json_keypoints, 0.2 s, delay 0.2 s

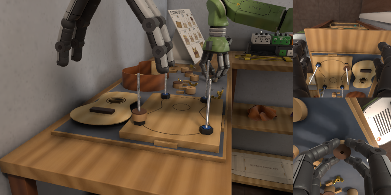R 367 -252 35, 0 0 -100, -85 53 0, 7, tips 19 -10 146, 18 12 146, -18 11 146, -18 -12 146. L 476 394 221, 0 0 -100, 100 1 0, 126, tips 18 74 147, 18 -74 147, -18 -74 147, -18 74 147. Base. Camera 324 726 293, 28 -90 -34, -95 -30 0
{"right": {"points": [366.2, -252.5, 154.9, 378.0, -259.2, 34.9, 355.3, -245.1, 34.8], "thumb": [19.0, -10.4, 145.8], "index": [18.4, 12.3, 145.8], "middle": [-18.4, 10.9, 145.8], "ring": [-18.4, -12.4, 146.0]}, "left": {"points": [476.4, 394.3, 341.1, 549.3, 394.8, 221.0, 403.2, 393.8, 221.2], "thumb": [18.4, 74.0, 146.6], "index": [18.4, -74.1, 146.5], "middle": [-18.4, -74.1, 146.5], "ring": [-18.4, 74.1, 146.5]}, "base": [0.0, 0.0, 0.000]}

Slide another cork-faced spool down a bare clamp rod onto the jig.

{"right": {"points": [384.2, -200.4, 196.6, 393.1, -205.2, 76.6, 376.1, -194.7, 76.6], "thumb": [18.4, -3.8, 143.1], "index": [18.4, 0.2, 140.7], "middle": [-18.4, 0.0, 141.3], "ring": [-18.4, 0.3, 140.6]}, "left": {"points": [476.3, 394.5, 341.1, 549.2, 395.0, 221.0, 403.1, 394.0, 221.2]}, "base": [0.1, 0.1, 0.000]}
